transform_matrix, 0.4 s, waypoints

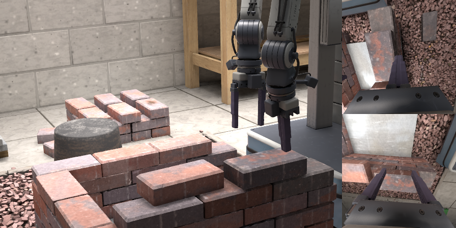R 627 195 421, 8 8 -99, -100 4 -7, 70. L 628 369 405, -17 -10 -98, 2 99 -10, 0. Camera 1441 1455 891, -40 -87 -28, -90 43 -4
right matrix: -0.032 -0.996 0.077 0.627 -0.996 0.038 0.080 0.195 -0.082 -0.074 -0.994 0.421; gripper: 0.070
left matrix: -0.985 0.018 -0.172 0.628 0.034 0.995 -0.095 0.369 0.170 -0.100 -0.980 0.405; gripper: 0.000

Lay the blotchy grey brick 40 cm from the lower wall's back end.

right matrix: 0.013 -0.992 0.124 0.642 -0.990 0.005 0.144 0.225 -0.144 -0.125 -0.982 0.401
left matrix: -0.985 0.018 -0.170 0.636 0.034 0.995 -0.094 0.377 0.168 -0.099 -0.981 0.395; gripper: 0.001
